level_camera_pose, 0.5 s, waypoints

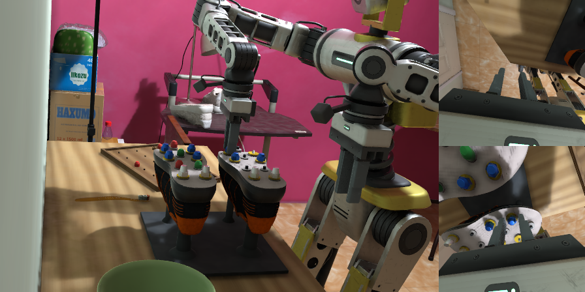R 68 360 1223, 0 100 0, -19 0 98, 27. L 249 302 849, 0 100 0, -26 0 97, 30. Base. Camera 1350, 3 28 96, 99 -12 0
R517590556500600500481500598027 L562576462500600500474500597030 B500500500

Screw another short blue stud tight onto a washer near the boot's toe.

R517590556500600500482500598000
